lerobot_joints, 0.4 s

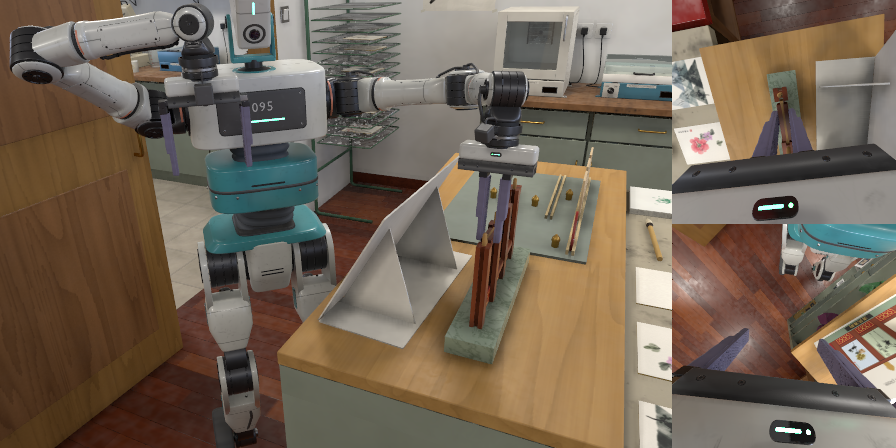R joints 131 38 -96 110 -53 97 -107, 346 -136 328, 0 0 -100, 0 100 0, 128. L joints 100 43 -89 63 -85 93 -22, 596 331 212, 10 -9 -99, -68 -74 -1, 19. Torso joints 395. Base. Camera 1392 -183 663, -87 24 -42, 28 96 -3
{"right_j1.pos": 131.2, "right_j2.pos": 37.7, "right_j3.pos": -95.9, "right_j4.pos": 110.3, "right_j5.pos": -52.7, "right_j6.pos": 96.9, "right_j7.pos": -106.8, "right_grip.pos": 100, "left_j1.pos": 100.1, "left_j2.pos": 43.0, "left_j3.pos": -88.6, "left_j4.pos": 63.1, "left_j5.pos": -84.5, "left_j6.pos": 93.4, "left_j7.pos": -21.8, "left_grip.pos": 15, "t1.pos": 395.1, "forward.pos": 0.0, "left.pos": 0.0, "turn_left.pos": 0.0}

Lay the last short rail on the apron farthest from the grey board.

{"right_j1.pos": 131.3, "right_j2.pos": 37.6, "right_j3.pos": -95.9, "right_j4.pos": 110.3, "right_j5.pos": -52.7, "right_j6.pos": 96.9, "right_j7.pos": -106.7, "right_grip.pos": 100, "left_j1.pos": 96.8, "left_j2.pos": 37.2, "left_j3.pos": -91.4, "left_j4.pos": 56.6, "left_j5.pos": -86.6, "left_j6.pos": 94.5, "left_j7.pos": -23.2, "left_grip.pos": 0, "t1.pos": 395.0, "forward.pos": -0.1, "left.pos": 0.1, "turn_left.pos": 0.0}
